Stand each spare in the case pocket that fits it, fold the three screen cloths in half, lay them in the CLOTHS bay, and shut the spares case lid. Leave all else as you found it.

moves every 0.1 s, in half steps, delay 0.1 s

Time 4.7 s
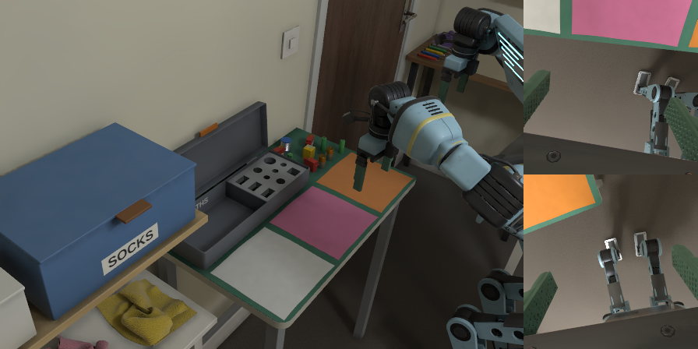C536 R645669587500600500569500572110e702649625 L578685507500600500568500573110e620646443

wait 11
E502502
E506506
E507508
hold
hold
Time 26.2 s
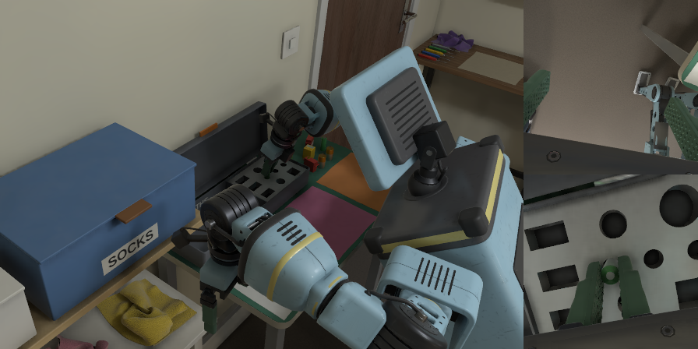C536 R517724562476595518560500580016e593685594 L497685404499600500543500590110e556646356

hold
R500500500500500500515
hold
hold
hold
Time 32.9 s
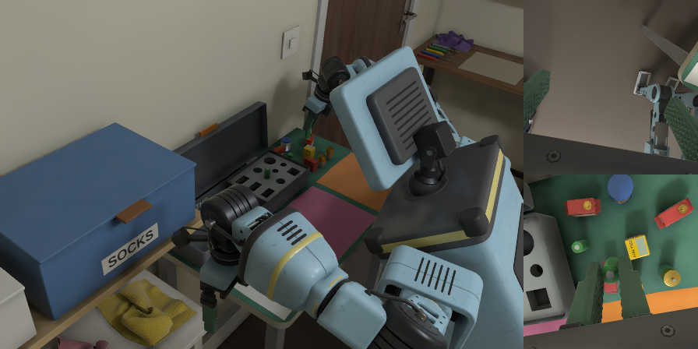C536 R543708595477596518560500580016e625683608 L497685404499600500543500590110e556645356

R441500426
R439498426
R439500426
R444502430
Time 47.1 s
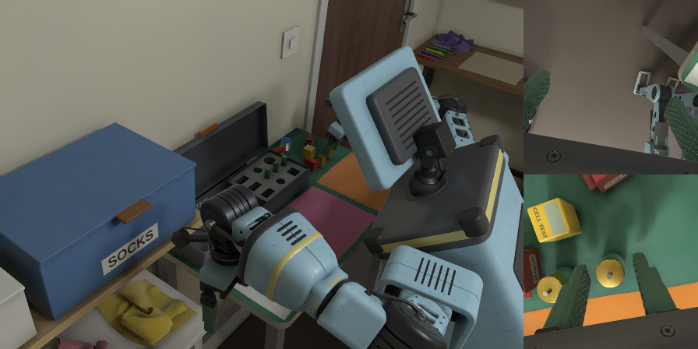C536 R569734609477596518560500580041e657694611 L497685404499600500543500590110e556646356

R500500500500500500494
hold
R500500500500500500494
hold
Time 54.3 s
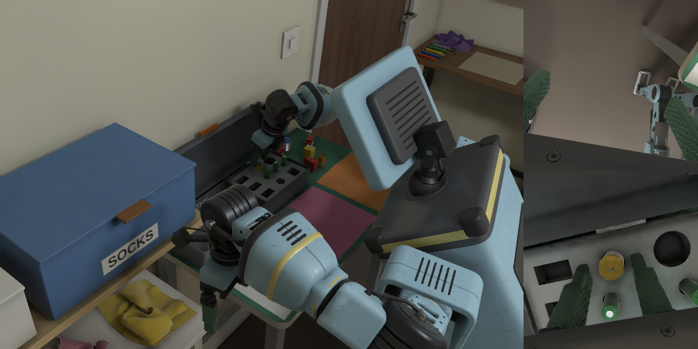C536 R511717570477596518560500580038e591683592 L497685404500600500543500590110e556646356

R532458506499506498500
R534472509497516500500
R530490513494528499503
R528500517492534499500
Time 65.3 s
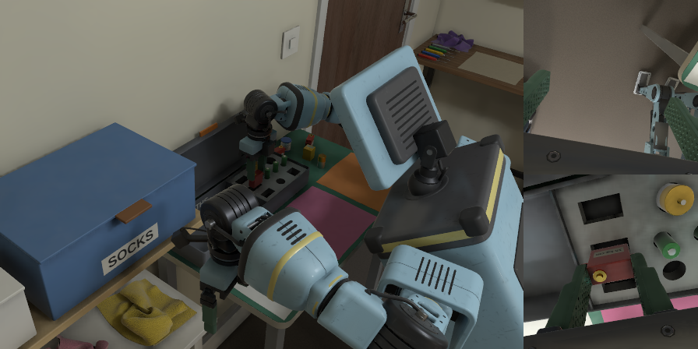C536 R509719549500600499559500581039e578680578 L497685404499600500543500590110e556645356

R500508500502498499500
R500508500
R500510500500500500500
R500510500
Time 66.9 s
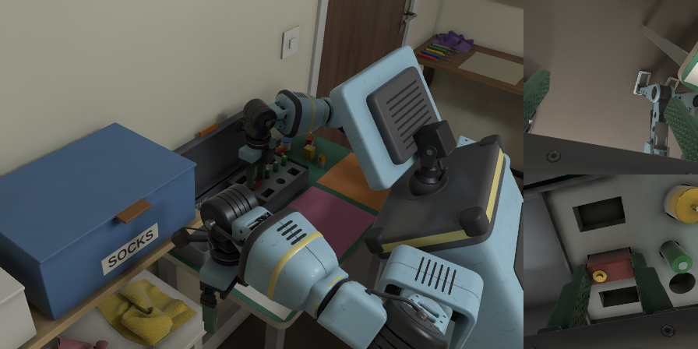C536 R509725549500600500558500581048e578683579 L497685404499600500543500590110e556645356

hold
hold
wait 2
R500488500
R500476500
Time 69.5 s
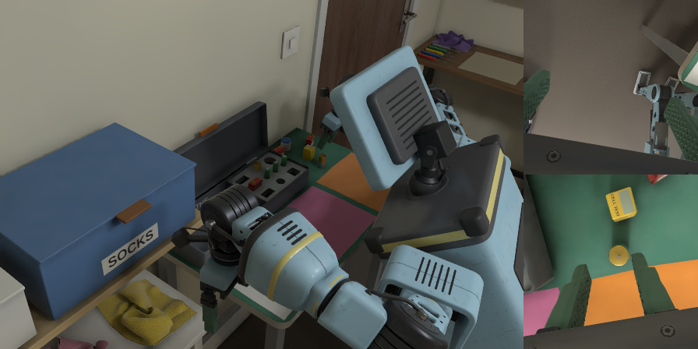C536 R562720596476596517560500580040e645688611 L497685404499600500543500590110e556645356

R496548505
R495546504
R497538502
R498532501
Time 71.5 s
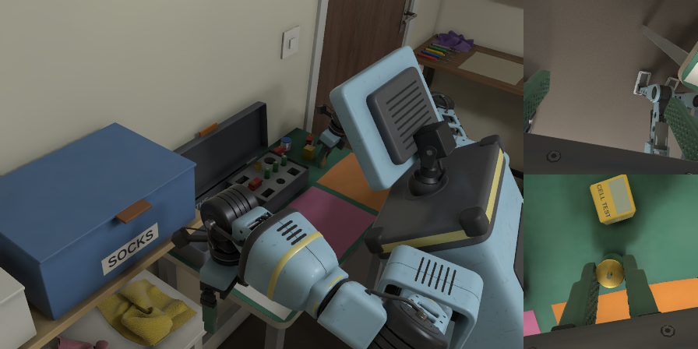C536 R561734597476596518560500580024e647692612 L497685404499600500543500590110e556645357

R500470500
R500456500
R500450500e493478500
R500444500
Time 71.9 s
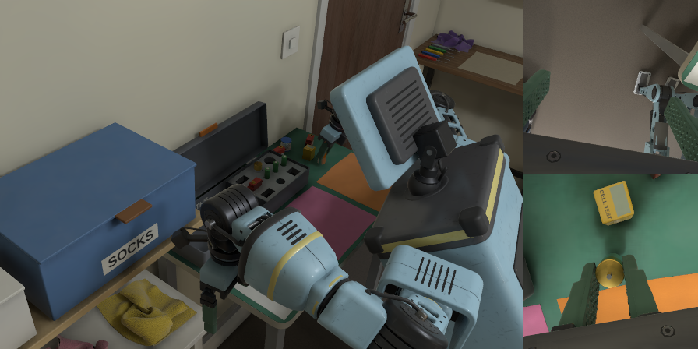C536 R561726597476596518560500580024e646690611 L497685404500600500543500590110e556645357

R499440498
R493442490
R483448481
R465468461
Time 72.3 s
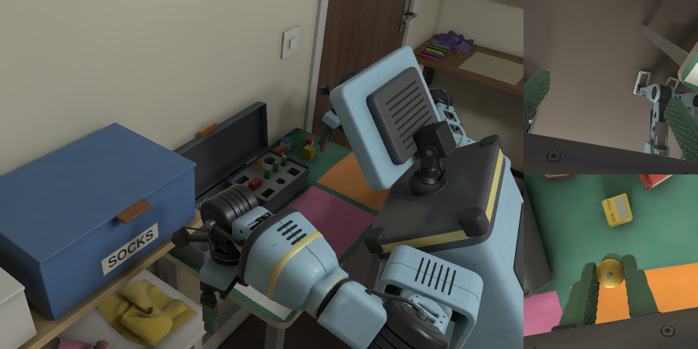C536 R560715596476596517560500580024e641685611 L497685404499600500543500590110e556645357

R451490442
R442500431e426480489
R439500430
R439498430
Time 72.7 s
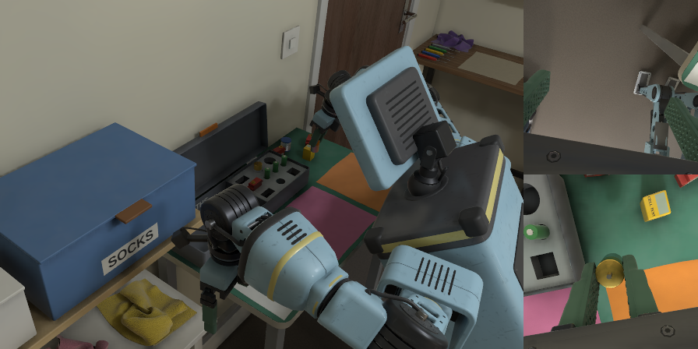C536 R550712583477596518560500580024e625681608 L497685404499600500543500590110e556645357

R442500431
R442500431
R441500432e425482464
R441502432
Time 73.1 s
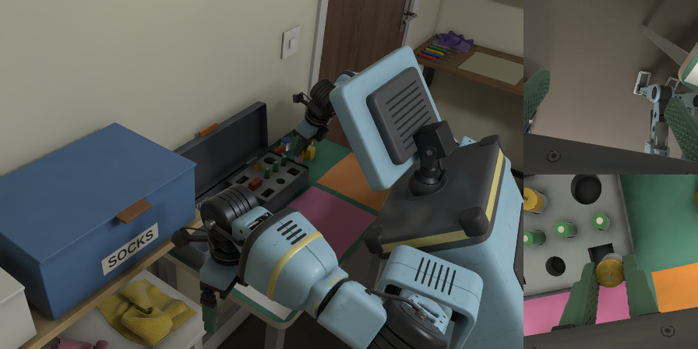C536 R537712568477596518560500580024e608678602 L497685404499600500543500590110e556645357

R447504437
R466514458
R484522482
R496524495
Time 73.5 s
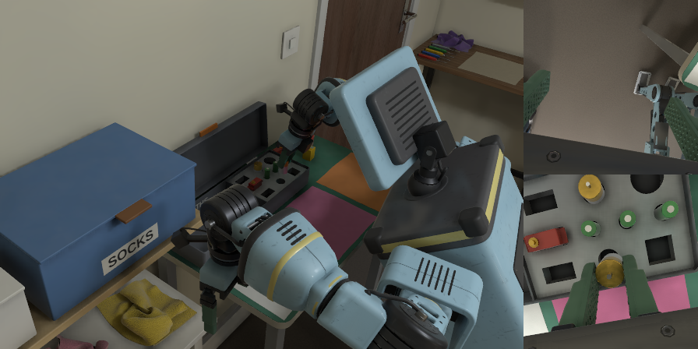C536 R527715557477596518560500580024e598678596 L497685404500600500543500590110e556645357

R500520500
R500512500
hold
hold
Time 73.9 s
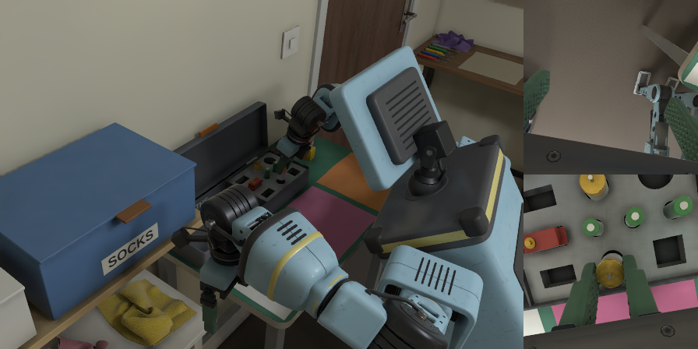C536 R527718557476596518560500580024e598680596 L497685404499600500543500590110e556645357

hold
R501500502
R500502500
R500506500
R500508500
R500508500
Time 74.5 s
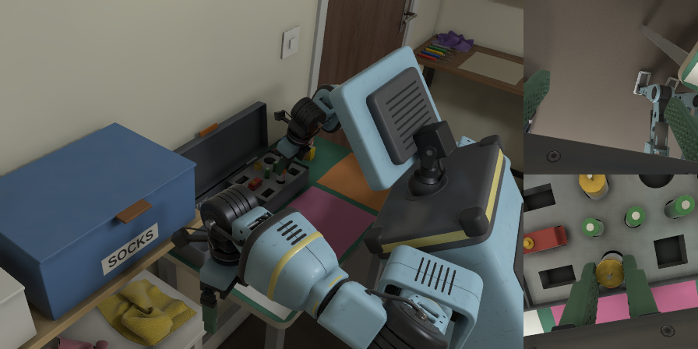C536 R527720557476596518560500580024e598680597 L497685404499600500543500590110e556645357

R500506500
R500506500
R500508500
R500510500
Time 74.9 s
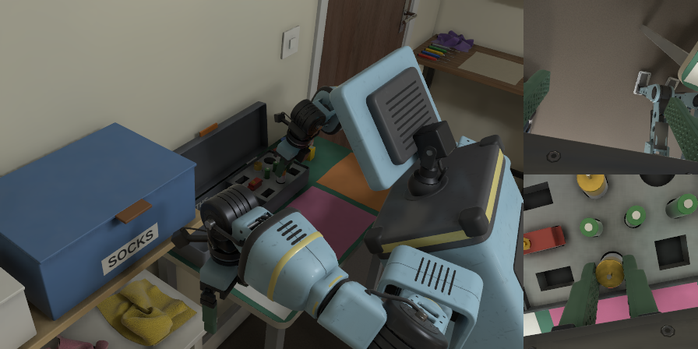C536 R527721557476596518560500580024e598681597 L497685404499600500543500590110e556645357

R500510500
R500510500
R500510500
R500512500
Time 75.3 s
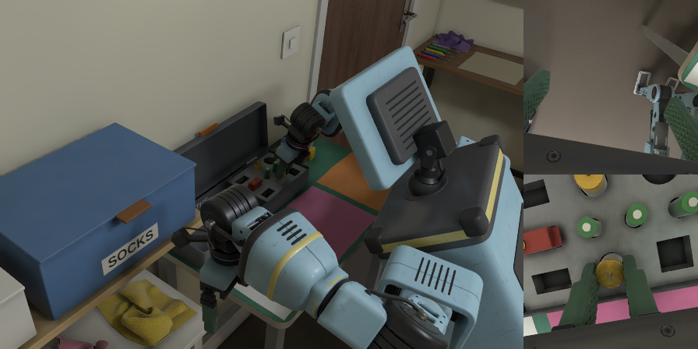C536 R527724557476596518560500580024e598682597 L497685404499600500543500590110e556645357

R500512500
R500510500
R499506498
hold
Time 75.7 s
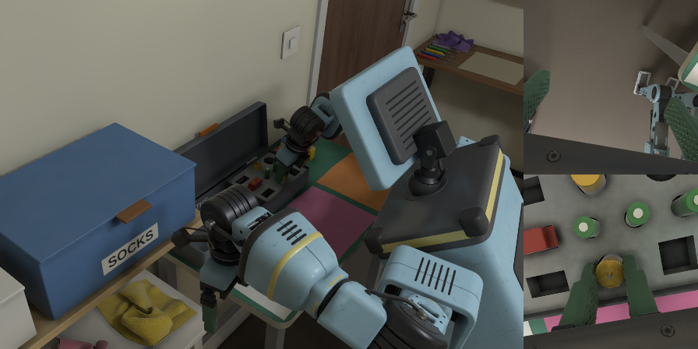C536 R527726557476596518560500580024e598683597 L497685404499600500543500590110e556645357

R500500500
hold
hold
R500500500500500500513
hold
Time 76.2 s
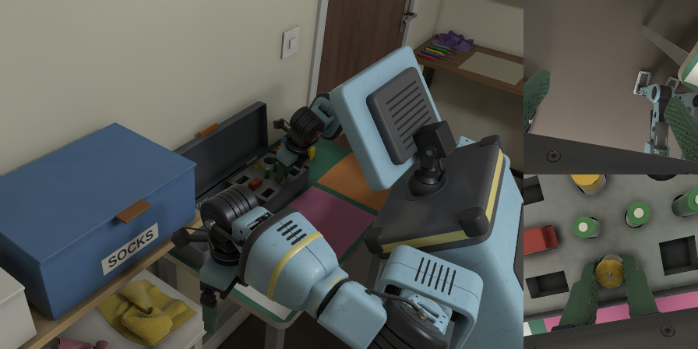C536 R527726557476596518560500580027e598683597 L497685404499600500543500590110e556645357

hold
hold
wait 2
R502488499
R502476499
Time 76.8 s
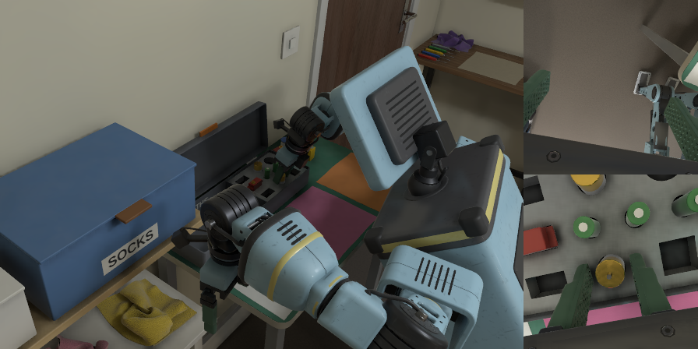C536 R527726557476596518560500580037e598683597 L497685404499600500543500590110e556645357

R500462500
R505456504
R514450512
R522452526500500500503
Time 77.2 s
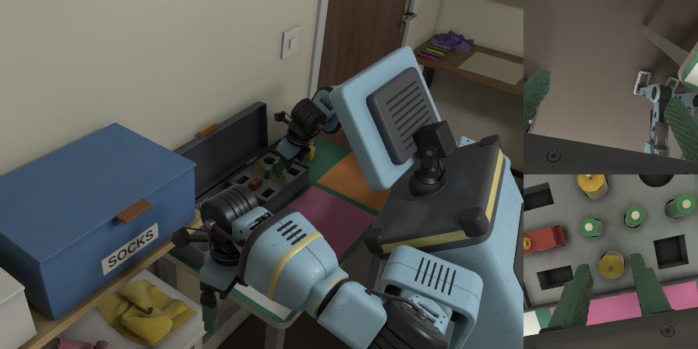C536 R528716558476595518560500580037e599679597 L497685404500600500543500590110e556645357

R532472551500498500500e549486525
R541494577500496500500e568502536
R545508589500496500500
R545510592500496500500
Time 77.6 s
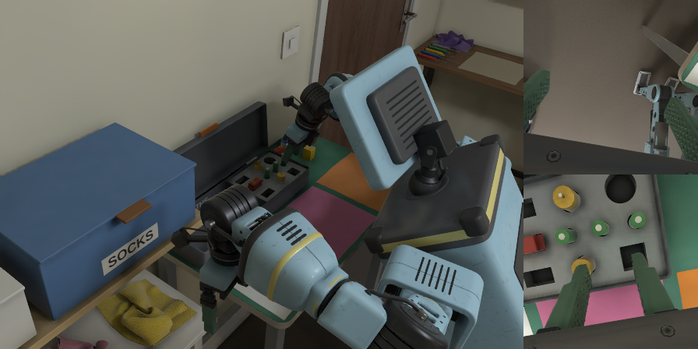C536 R536713573476595517558500581040e612679604 L497685404500600500543500590110e556645356

R544510590500496500500
R544510590500496500503
R544510590502496499500
R542510588502496499500
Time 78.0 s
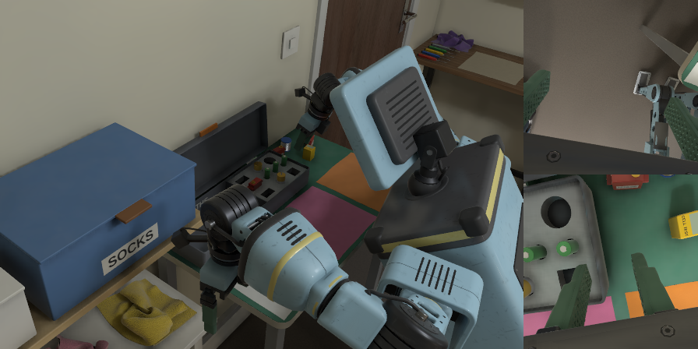C536 R545715590475595516556501583043e629684610 L497685404499600500543500590110e556645356

R540514585500496500500
R534520575500496500500e554514509
R520532550e535510503
R504542525e517510502
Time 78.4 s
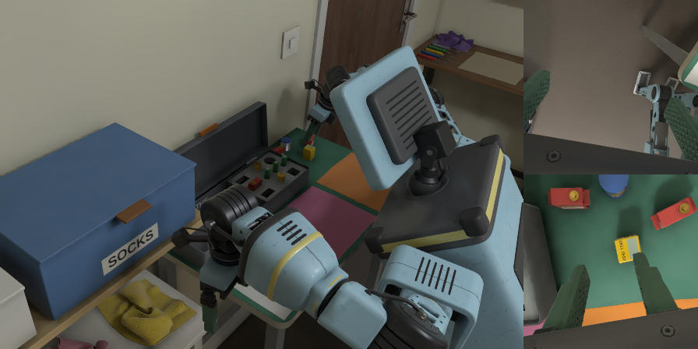C536 R553718607475596515553500585043e640688611 L497685404499600500543500590110e556645357

R494550509
R495550504
R497542502
R498536501
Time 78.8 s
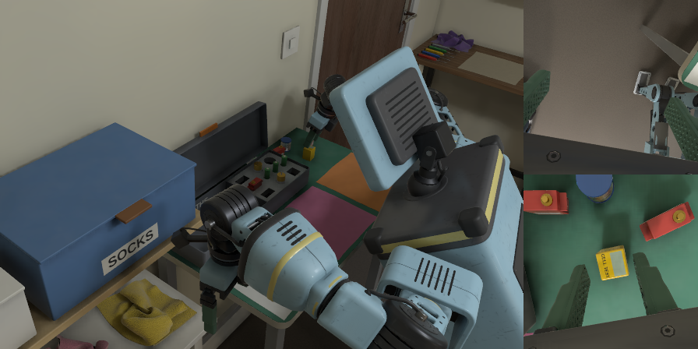C536 R552730609475596516553500585043e641691611 L497685404499600500543500590110e556646357

R500528500
R500520500
R500510500
hold
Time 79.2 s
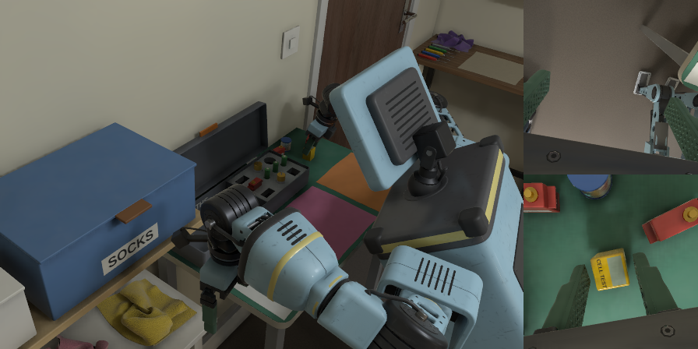C536 R552734609475596516553500585043e641692612 L497685404499600500543500590110e556646357

hold
hold
R500500500500500500494
hold
R500500500500500500494
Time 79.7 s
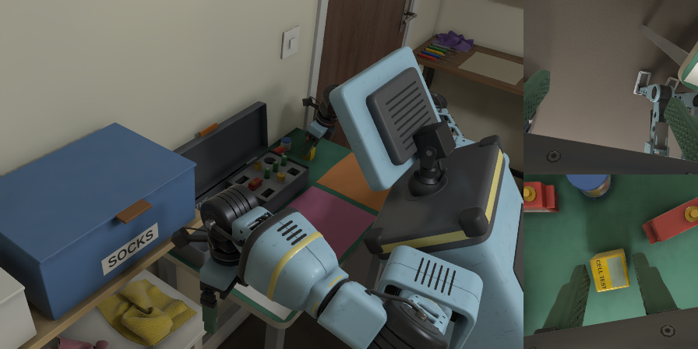C536 R552734609475596516553500585037e641692612 L497685404499600500543500590110e556646357

hold
R500500500500500500494
hold
hold
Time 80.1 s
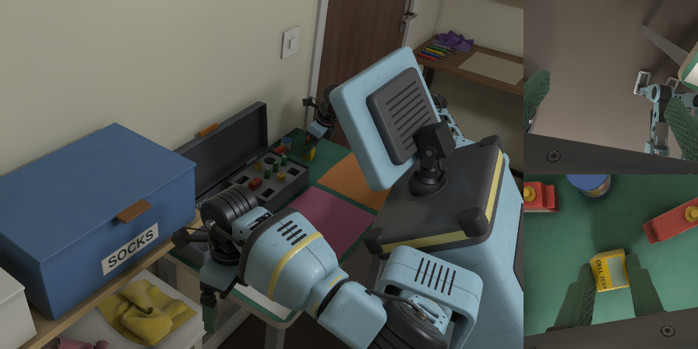C536 R552734609475596516553500585029e641692612 L497685404499600500543500590110e556646357

hold
R500500500500500500494
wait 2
R500486500
R500470500
R500456500
R500450500
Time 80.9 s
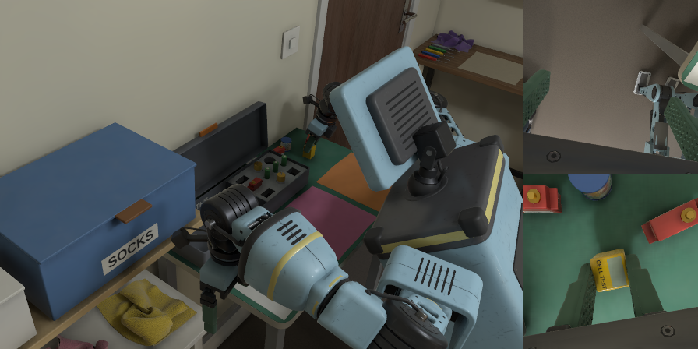C536 R552730609475596516553500585029e641691611 L497685404499600500543500590110e556646357

R500444500
R499440498
R496442491
R491446479e481472495
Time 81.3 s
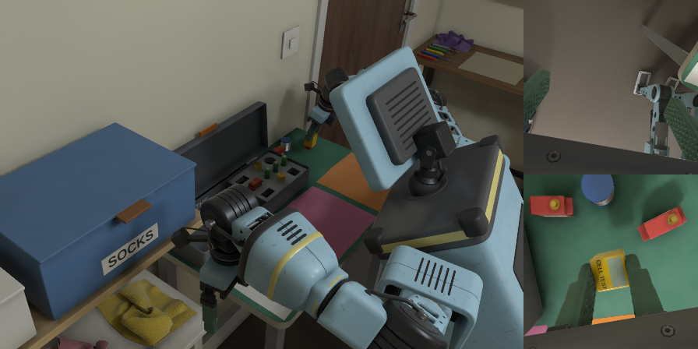C536 R552716608475596516553500585029e638687611 L497685404499600500543500590110e556646357

R482468453500502500500
R473488428500504500500
R467500414500504500500
R467500414500504500500
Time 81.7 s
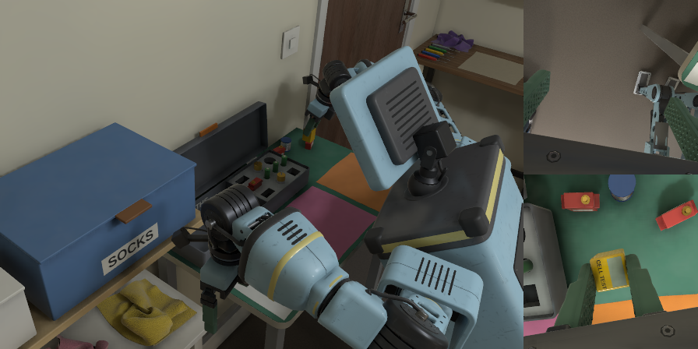C536 R546712595475595517555500583029e629683610 L497685404499600500543500590110e556645357

R469500416499506498500
R469502416
R468504419500504500500e441484479
R471508426500504500500e446486478
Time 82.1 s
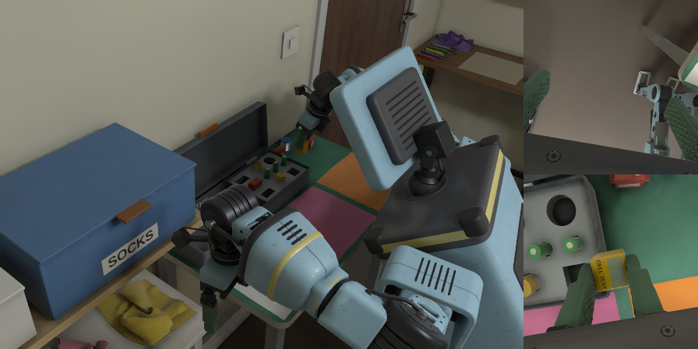C536 R540712577477596517558499581029e616680606 L497685404499600500543500590110e556645357

R481514452e463496485
R493524480e488508497
R499526496498500501500e502510503
R500522500
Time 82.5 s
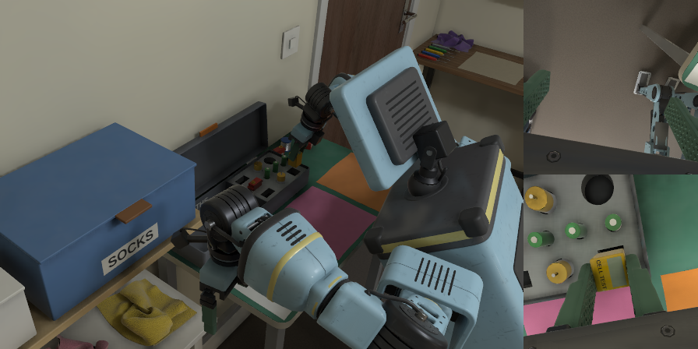C536 R537717570477596517559500581029e612681604 L497685404499600500543500590110e556645357

hold
hold
R500500500
hold
hold
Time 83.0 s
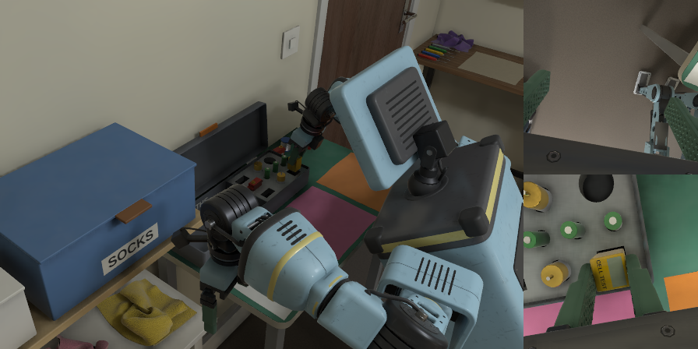C536 R537718570476596517559500581029e612681604 L497685404499600500543500590110e556645357

hold
R500502500
R500506500
R500508500
R500508500
R500508500
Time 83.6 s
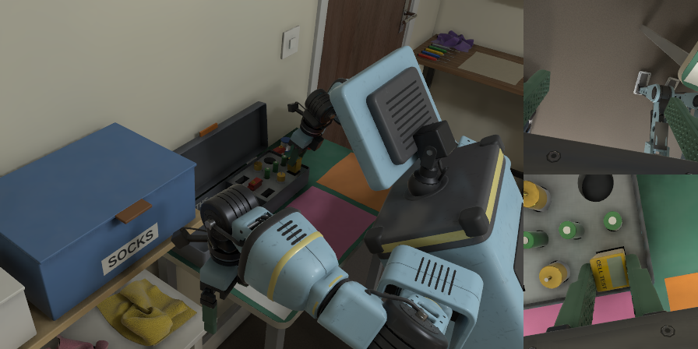C536 R537719570476596517559500581029e612682604 L497685404499600500543500590110e556645357

R500508500
R500508500
R500508500
R500508500
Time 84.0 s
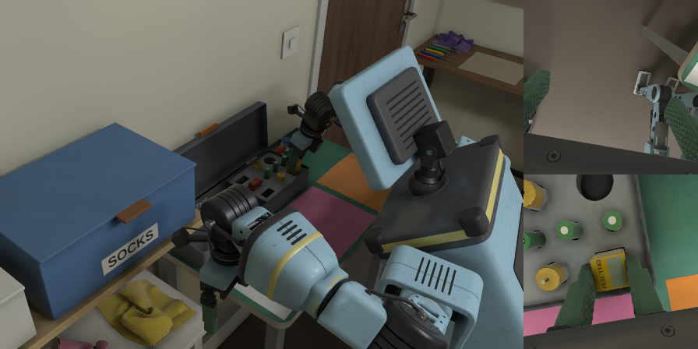C536 R537721570476596517559500581029e612683604 L497685404499600500543500590110e556645357

R500510500
R500512500
R500512500
R500512500
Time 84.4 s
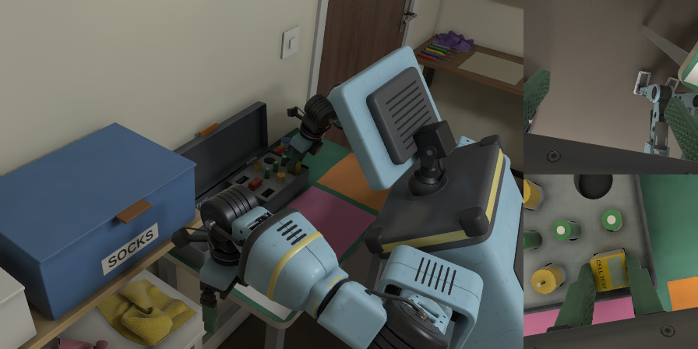C536 R537724570476596517559500581029e612684605 L497685404499600500543500590110e556645357

R500512500
R500508500
R500504500
hold
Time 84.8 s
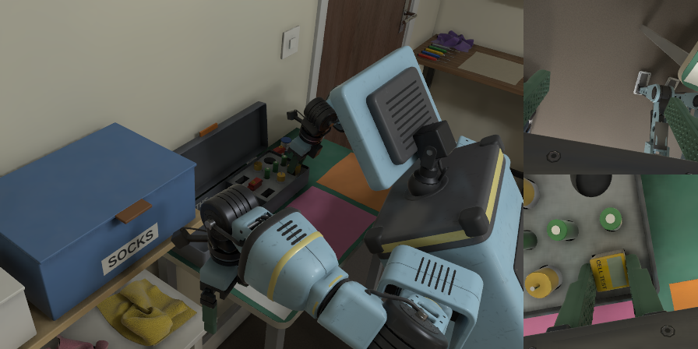C536 R537726570476596517559500581029e612685605 L497685404499600500543500590110e556645357

hold
hold
R500500500500500500511
hold
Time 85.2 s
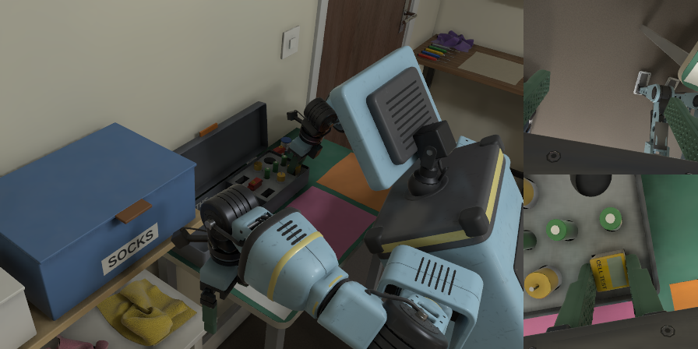C536 R537726570476596517559500581040e612685605 L497685404499600500543500590110e556645357

hold
hold
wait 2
R500488500
R500476500
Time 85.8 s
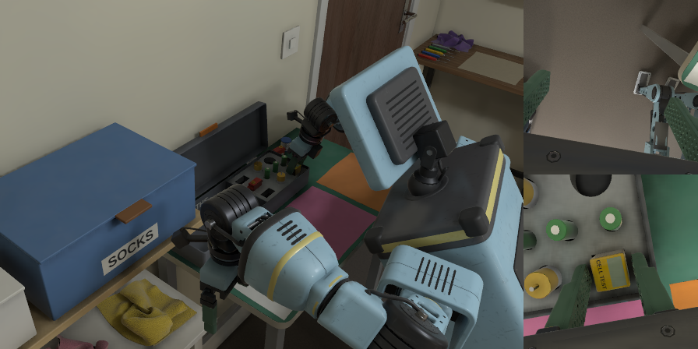C536 R537725570476596517559500581040e612685605 L497685404499600500543500590110e556645357

R500466500
R504460502
R509452508
R513452520500502500503
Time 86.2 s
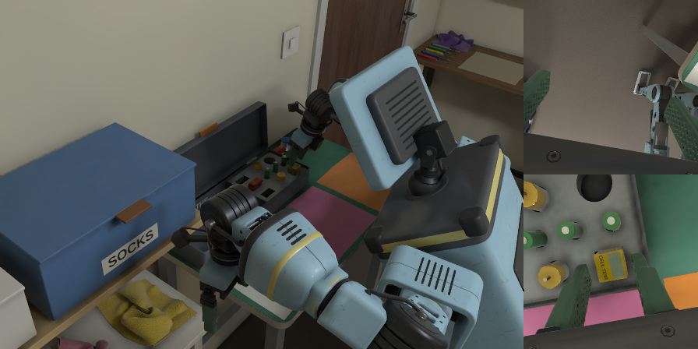C536 R538716571476596517559500581040e612681604 L497685404500600500543500590110e556645357

R508470547504508502500
R500490573505516504500
R494504590504520505500e531504511
R490508596504520505503
